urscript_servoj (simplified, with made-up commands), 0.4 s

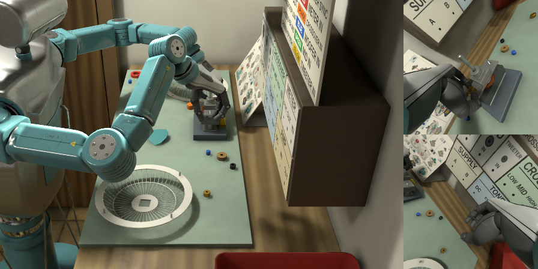R joints 102 24 -58 93 60 -97 45, 601 -92 1047, 0 0 -100, 97 23 0, 24, tips 15 28 124, 24 66 125, 6 66 126. L joints 92 55 -73 97 75 -62 16, 615 256 899, 1 0 -100, -90 44 -1, 5, tips 22 -33 107, 18 -61 109, 7 -45 63. Torso joints 191. Base. Camera 573 -1144 1671, 1 84 -54, 100 0 1
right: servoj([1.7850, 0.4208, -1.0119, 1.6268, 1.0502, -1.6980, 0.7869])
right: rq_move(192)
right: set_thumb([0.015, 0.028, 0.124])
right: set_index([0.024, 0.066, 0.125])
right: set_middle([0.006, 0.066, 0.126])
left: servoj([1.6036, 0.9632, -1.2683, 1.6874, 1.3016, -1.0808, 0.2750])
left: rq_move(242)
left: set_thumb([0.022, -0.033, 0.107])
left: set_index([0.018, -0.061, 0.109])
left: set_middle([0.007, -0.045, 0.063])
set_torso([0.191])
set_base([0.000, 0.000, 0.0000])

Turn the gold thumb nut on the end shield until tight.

right: servoj([1.7846, 0.4222, -1.0114, 1.6279, 1.0506, -1.6979, 0.7868])
right: set_thumb([0.015, 0.027, 0.124])
right: set_index([0.024, 0.067, 0.125])
left: servoj([1.6017, 0.9614, -1.2701, 1.7053, 1.2744, -1.0881, 0.3330])
left: rq_move(246)
left: set_thumb([0.022, -0.032, 0.107])
left: set_index([0.018, -0.062, 0.109])
set_base([0.000, 0.000, 0.0005])
